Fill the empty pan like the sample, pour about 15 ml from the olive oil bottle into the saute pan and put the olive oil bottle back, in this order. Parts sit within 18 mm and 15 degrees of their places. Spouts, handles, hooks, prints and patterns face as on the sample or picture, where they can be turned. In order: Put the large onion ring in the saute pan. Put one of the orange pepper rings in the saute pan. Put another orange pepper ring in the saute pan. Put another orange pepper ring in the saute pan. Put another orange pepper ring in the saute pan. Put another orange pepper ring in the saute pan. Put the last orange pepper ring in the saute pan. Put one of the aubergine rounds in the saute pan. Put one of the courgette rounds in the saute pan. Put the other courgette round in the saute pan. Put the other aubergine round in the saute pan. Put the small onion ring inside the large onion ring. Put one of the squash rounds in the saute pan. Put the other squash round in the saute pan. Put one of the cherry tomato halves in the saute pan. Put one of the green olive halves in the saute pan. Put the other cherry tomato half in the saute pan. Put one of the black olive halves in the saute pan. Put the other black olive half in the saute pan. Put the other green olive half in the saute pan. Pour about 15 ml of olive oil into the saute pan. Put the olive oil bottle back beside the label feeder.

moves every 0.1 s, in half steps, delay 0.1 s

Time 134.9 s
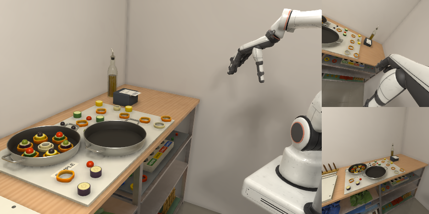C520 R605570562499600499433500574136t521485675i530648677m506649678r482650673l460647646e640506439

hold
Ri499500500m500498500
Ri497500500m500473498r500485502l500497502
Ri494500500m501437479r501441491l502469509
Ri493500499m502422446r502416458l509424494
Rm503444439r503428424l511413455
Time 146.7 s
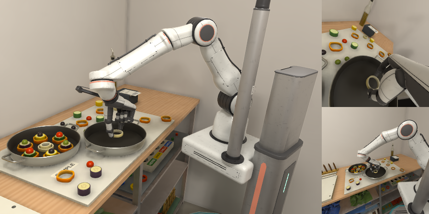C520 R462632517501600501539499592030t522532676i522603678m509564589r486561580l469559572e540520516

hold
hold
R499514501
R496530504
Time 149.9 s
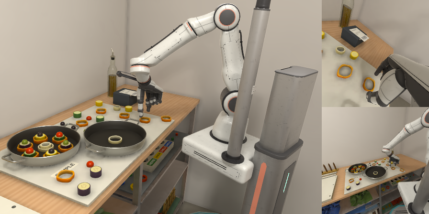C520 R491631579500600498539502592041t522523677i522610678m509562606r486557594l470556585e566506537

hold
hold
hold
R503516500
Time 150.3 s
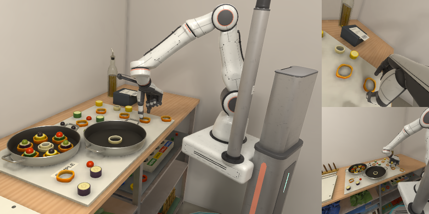C520 R491634580500600500539500592041t522523677i522610678m509562606r486557594l470556585e564507537

R504530499
R504530499
R503520500t500504500i500497500
R501512501t500509500i500492500
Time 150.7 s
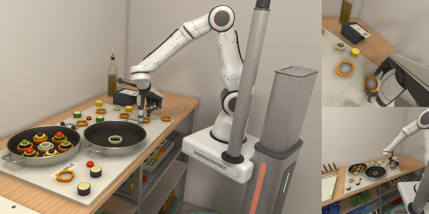C520 R491639580500600500539500592041t522523677i522610678m509562606r486557594l470556585e561508538

R501506501t500513500i500488500
Rt500501500i500499500
Rt500503499i500497499m500500498r500500499l500500498
Rt500506498i501493498m500500495r500500496l500500496
Rt501509498i501491498l501500496
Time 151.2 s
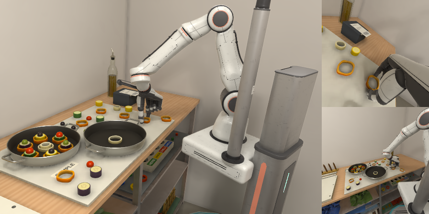C520 R491641580500600500539500592031t522530677i522604678m509562605r486557594l470556585e560508538

Ri501492499m500500495r500500496l501501496
Rt501508499i501492499m500500495r500500496l501501496
Rt500508499r500500496
Rm500500496r500501496l500501497
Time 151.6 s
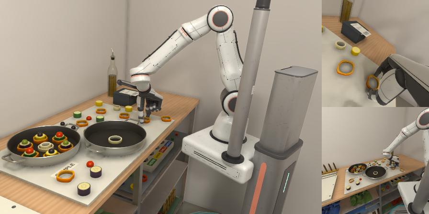C520 R491641580500600500539500592028t522532676i522602677m509562599r486557589l470556580e560508538

R503496500t500508499i500491499m500500496r499501496l500501497
R501480499500502500500
R497460494500504500500t500508499m500500496r499501496l500501497
R482440479501508501500
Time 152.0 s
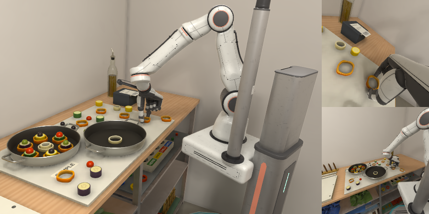C520 R491639579500600500539500592027t522533676i521601678m509562593r486557584l470558575e561508538

R464436459500510500500t500509499m500501497r500502498l500501498
R449444441500512500500
R440462430499514499500m500502498r500502499l500501499
R436478425499512499500
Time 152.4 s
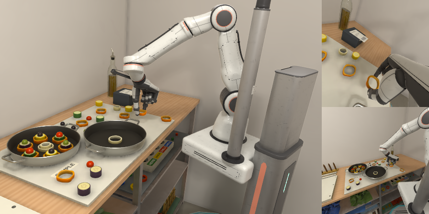C520 R484627571499600501546500589027t521533676i521601678m509563590r486559581l469559573e561507536

R433488425497512500500r499502498
R433496425499512501500
R435500427499512501500
R436504425499512501500
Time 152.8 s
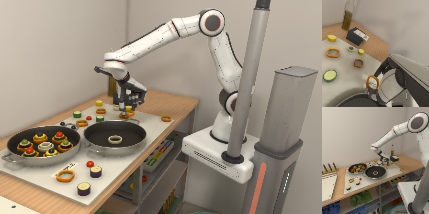C520 R470623555500600501554499584028t521533676i521601678m509564589r485561579l469560572e548513531

R435510424497512500500
R436524428497512500500
R445536437497510503500
R464538459497508503500
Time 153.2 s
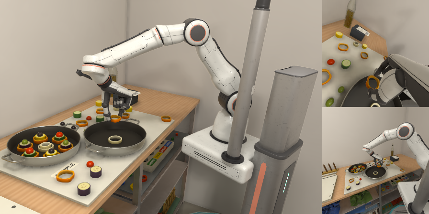C520 R455626539501600501562499578028t521533676i521601678m509564589r485561579l469560572e533524525

R484532479
R497520494499502501500
hold
hold
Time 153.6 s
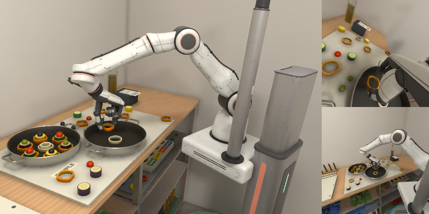C520 R450632533501600500565499576028t521533676i521601678m509564589r485561579l469560572e526530522

R501498501499500501500
R501502501
R501516501
R501528501
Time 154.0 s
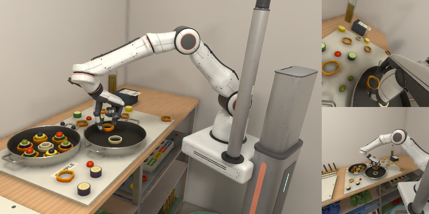C520 R450633533500600500565500576028t521533676i521601678m509564589r485561579l469560572e527530523

R503528500
R503520500t500506499i501493499
R503510500t500502500i500498500
R500504500t500499500i500501500
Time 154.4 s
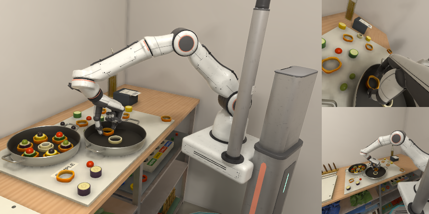C520 R450639533500600500566500576028t521533676i521601678m509564589r485561579l469560572e525532522

Rt500499500i500501500
Rt500498500i500502500
Rt500498500i500502500
Rt500494500i500505500m500499503r500499502l500499502
Ri500506500m500499508l500500504
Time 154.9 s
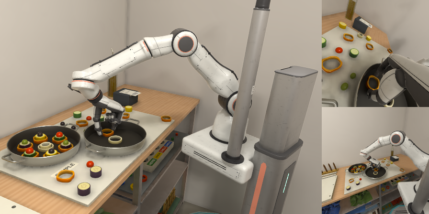C520 R450640533500600500566500576031t521531677i521603678m509564589r485561579l469560572e524532522

Rt500496500i501506500m500499508r500497509l501498505
R504496501i501504500m500500509r500498506l502495506
R504478501t500498500i501504500m500500508l502497507
R501454504500498500500t500498500i500501500m500499507r500500503l500500504
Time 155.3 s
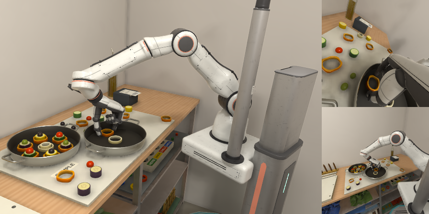C520 R450639533500600500565500576039t521526677i522610678m509563598r486558586l469557578e525532522

R494436528500490500500i500499500r500500503l500501504
R485432558500480500500m500500502r500500503
R478448585500474500500i500498500m500500501r500500503
R472474599500474500500r500500503l501499501
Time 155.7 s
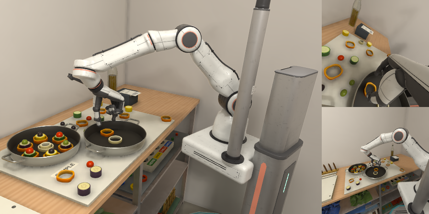C520 R448627539500600500559500581041t521524677i522611678m509562604r486558590l469556583e529528525

R471492606501474501500
R471496609501474501500r500499502
R471498606503474500500
R468500609504474501500r500500501
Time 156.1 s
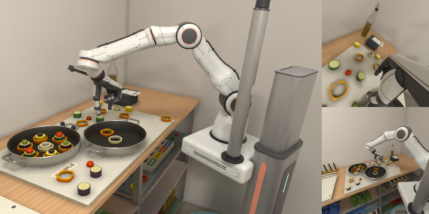C520 R441624561501600499542501591040t521524677i522610678m509562605r486557593l469555585e530526533

R469504608503474503500
R471510609501474504500
R471522603503474503500
R475534591503476503500
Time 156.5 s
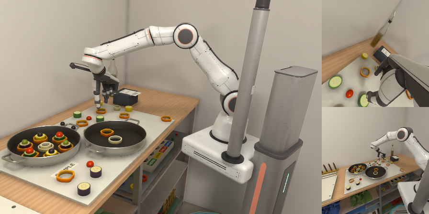C520 R435625582501600499525500597040t521524677i522610678m509562605r486557594l470555585e528528541

R485538561503482503500
R493534530503488503500
R497520508
hold
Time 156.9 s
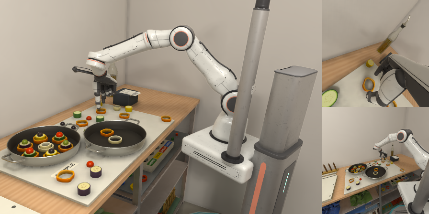C520 R429633599501600500509500600040t521524677i522610678m509562605r486557594l470555585e526531547

R503500497500500503500
hold
R503498500
hold
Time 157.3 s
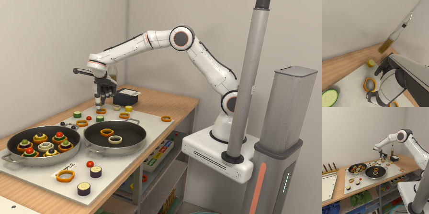C520 R429634599500600500508500600040t521524677i522610678m509562605r486557594l470555585e526531547

hold
hold
R504496499
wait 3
R506514500
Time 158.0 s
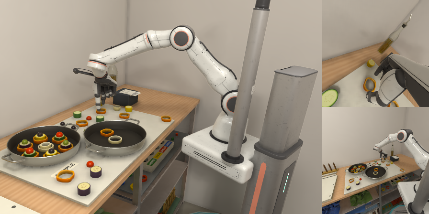C520 R429634599500600500508500600040t521524677i522610678m509562605r486557594l470555585e526530547

R506530500
R506532500
R503522500500500500500t500504500i500498500
R503510500t500509500i500492500
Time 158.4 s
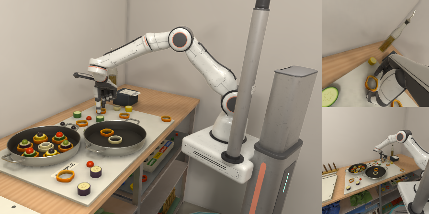C520 R430640599500600500508500600040t521524677i522609678m509562605r486557594l470555585e525532547

R503504500t500513500i500488500
Rt500501500i500493500
Rt500502499i500498499m500500499r500500499
Rt501506498i501495498m500500496r500500496l501501497
Rt501511498i501494499m500500495l501501496
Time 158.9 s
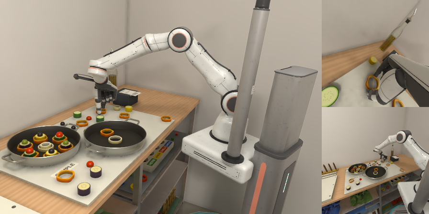C520 R430641599500600500508500600031t521529677i522602678m509562605r486557594l470555584e524532547

Ri501493499m500500495r500500496
Ri500492499m500500495r500500496l501501496
Rt500508499i500491499m500500496r500500496
Rm500500496r500501496l501501497
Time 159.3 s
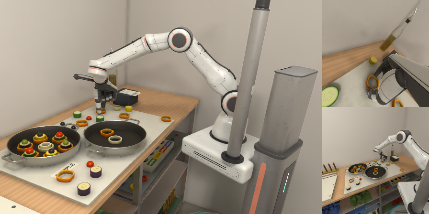C520 R430641599500600500508500600028t522533676i522602678m509562599r486557589l470556580e524532547

R503494500t500509499i501491499m500500496r500501496l500501497
R503478497500498500500
R504458490500496500500t500510498i501491498m500500496r500501496l500501497
R507440467500492500500
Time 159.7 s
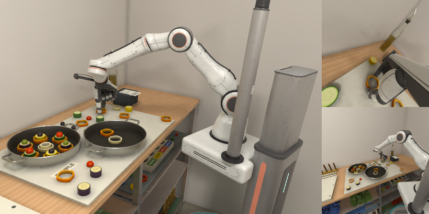C520 R430640599500600500508500600027t522533676i521601678m509562593r486558584l470558576e525532547

R513436442500490500500m500501497r499501497l500501497
R514448421500488500500
R515462408500486500500t500509499m500502498r499502498
R517476404499488499500
